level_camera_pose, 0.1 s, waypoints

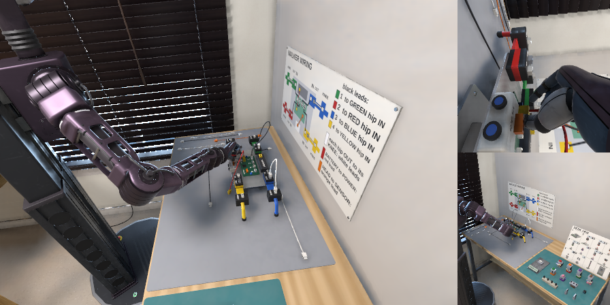R 7 551 704, 71 68 19, 4 -32 95, 13, tips 12 22 105, 13 58 106, 5 36 62, -8 34 55, -18 32 50. Base. Camera 646, -5 60 80, 100 8 0
R502638426571568519504468595013t500500500i500500500m500500500r500500500l500500500 B500500500

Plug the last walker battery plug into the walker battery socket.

R488631422572569499519481596015t500498500i500502500m499500499
